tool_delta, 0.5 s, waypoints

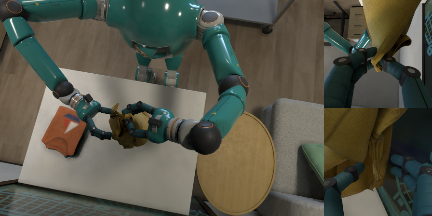R -176 805 97, 80 0 -60, -52 -50 -69, 44, tips 0 -32 145, 12 30 147, -12 30 147. L -98 633 110, -81 51 29, -33 1 -94, 0, tips 0 6 147, 12 -8 147, -12 -8 147. Base. Camera 1179, -1 98 21, 100 1 0

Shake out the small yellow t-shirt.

R497501508500500500483t500508500i500490500m500490500 L500500500t500465476i500527485m500527485 B500500500
